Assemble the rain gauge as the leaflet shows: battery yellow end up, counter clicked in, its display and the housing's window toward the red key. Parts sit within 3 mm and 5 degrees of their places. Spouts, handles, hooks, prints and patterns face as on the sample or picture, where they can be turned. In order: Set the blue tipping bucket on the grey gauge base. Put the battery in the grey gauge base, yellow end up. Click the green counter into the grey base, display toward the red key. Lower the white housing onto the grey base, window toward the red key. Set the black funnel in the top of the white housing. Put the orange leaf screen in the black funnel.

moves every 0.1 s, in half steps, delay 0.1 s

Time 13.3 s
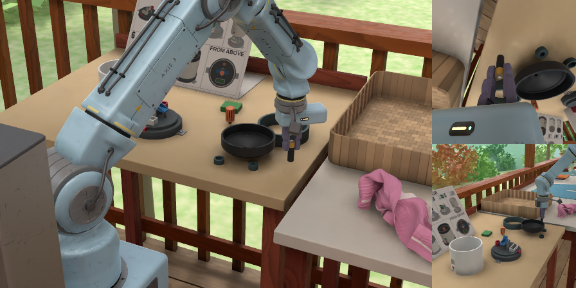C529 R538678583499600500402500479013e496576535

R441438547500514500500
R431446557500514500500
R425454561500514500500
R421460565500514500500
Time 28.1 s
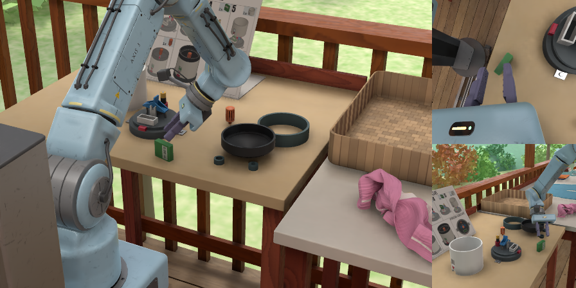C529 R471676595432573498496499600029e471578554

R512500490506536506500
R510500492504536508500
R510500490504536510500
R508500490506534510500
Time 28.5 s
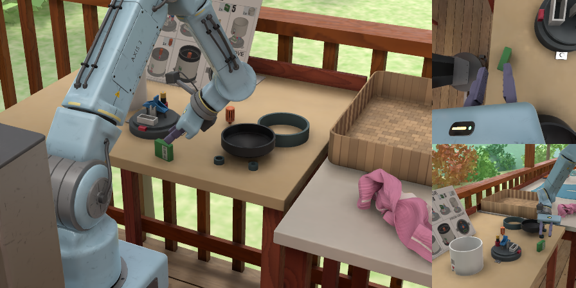C529 R473676593431570520524496597029e473574550

R510500492506532512500
R508502494506532516500
R506504496506532518500
R504504498506528516500
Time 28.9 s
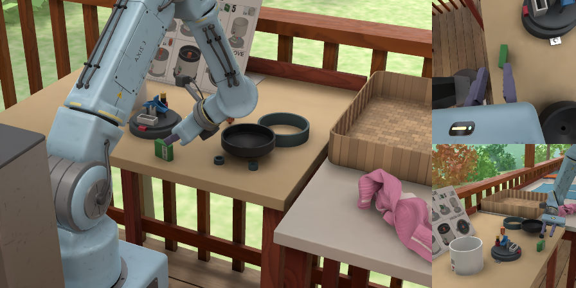C529 R475676591432562540548496587029e477573547

R502504498506522516500
R502504500504518514500
R500502502504514510500
R498502502502508508500
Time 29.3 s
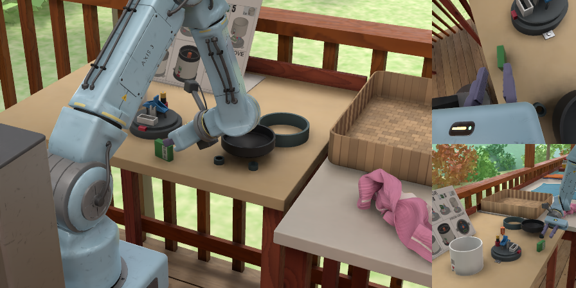C529 R476677591434552555564499577029e482575546

R500502500500504504500
hold
hold
hold
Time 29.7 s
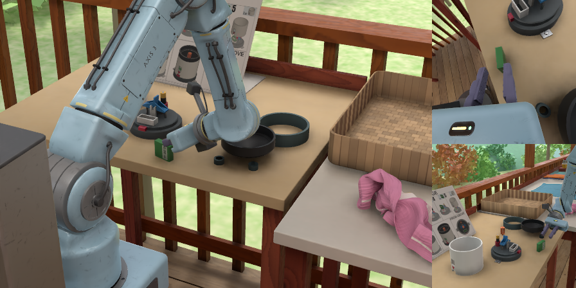C529 R476677591435549558567501574029e483576546

R494514506502498498500
R488530512
R484536514
R484534512
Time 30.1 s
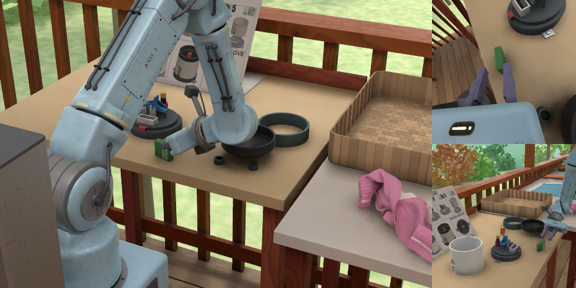C529 R475680593435549558566500575029e484579548

R486526508
R490518504
R494508500
hold
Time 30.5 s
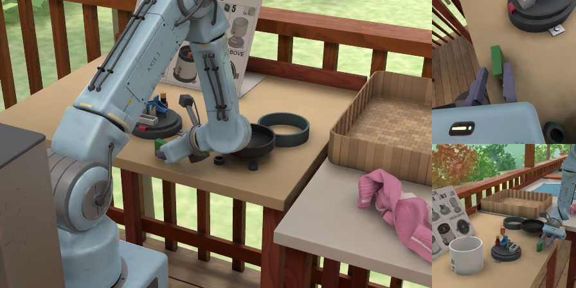C529 R472686594435549558566500575029e484583552

hold
R500500500500500500478
hold
hold
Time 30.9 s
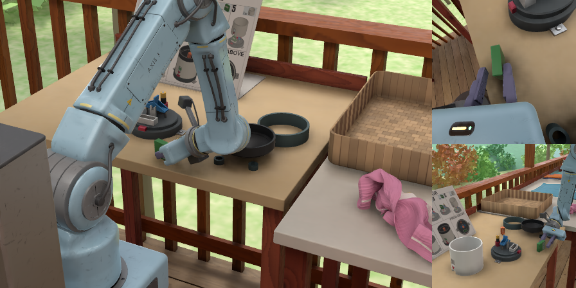C529 R472686594435549558566500575026e484583552

hold
hold
hold
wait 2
R500490500500500498500
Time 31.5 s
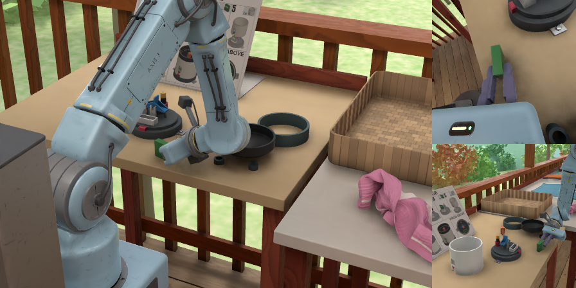C529 R472686594435549558566500575013e484583552

R500480500498500496500
R498476502494500490500
R498478506490500484500
R496480512488498478500
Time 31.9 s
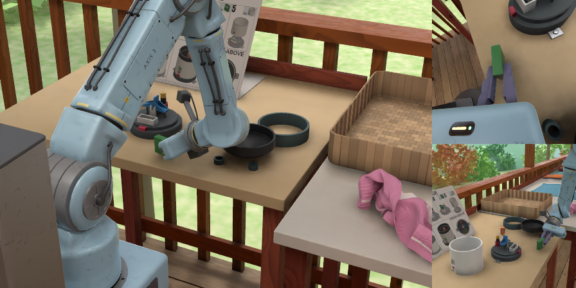C529 R472683595437553557566499575013e481579551

R494478516484498472500
R490474524482498468500
R488474528482498468500
R488476530480498468500
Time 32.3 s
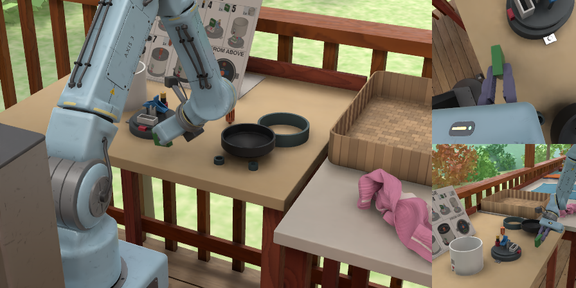C529 R470678598448570549564494576013e466571549

R488478532480498466500e416480499
R486478534480496466500e418488501
R484480534480496468500e422496503
R486480534480496468500
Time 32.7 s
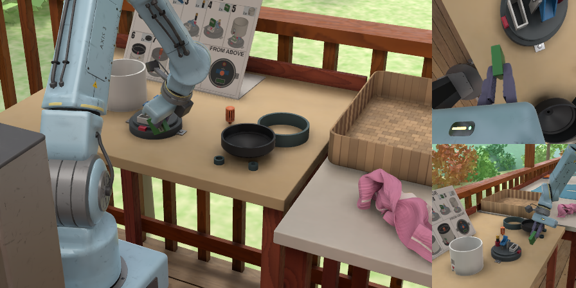C529 R467673605467587536560490579013e449566548

R486480536480496468500
R486484536480498468500
R486484534480498468500
R484486534478496470500
